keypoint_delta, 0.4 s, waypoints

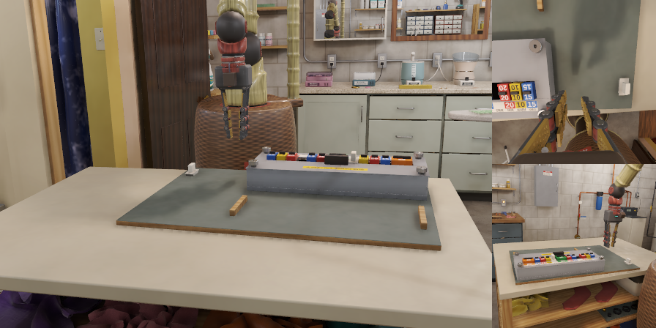R -34 266 1397, 2 100 0, -97 2 26, 26. Camera 410, -1 25 97, 100 3 0

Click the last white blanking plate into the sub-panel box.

R391522533495502501495500501
